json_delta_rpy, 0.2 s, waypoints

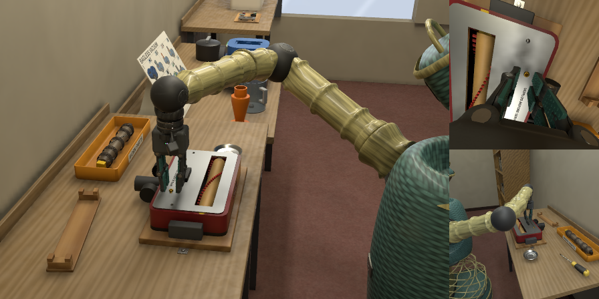R 683 -131 57, -1 1 -100, 100 -3 -1, 26. Camera 432 1051 744, 9 -89 -44, -99 -11 2

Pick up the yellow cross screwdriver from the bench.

{"arm": {"position": {"x": 0.4, "y": -1.4, "z": 18.7}, "rotation": {"roll": 0.1, "pitch": -0.5, "yaw": -0.5}}}
